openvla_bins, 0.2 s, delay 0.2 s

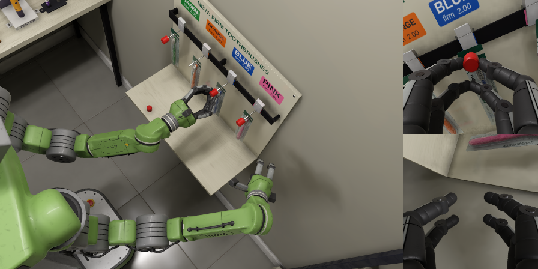R 192 122 1200, 21 -40 89, 30 -84 -45, 36, tips 18 -26 147, 18 26 146, -18 26 147, -18 -26 147. L 26 -130 1223, 77 -56 29, 54 83 16, 14, tips 19 15 145, 18 -15 145, -18 -5 145, -18 4 145. Base. Camera 1389, 10 -39 -92

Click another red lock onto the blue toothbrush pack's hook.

128 128 128 128 128 128 73 128 128 128 128 128 128 128 128 128 128 128 128 128 128 128 128 128 128 84 128 159 134 128 94 142 128 94 146 128 161 146 128 128 128
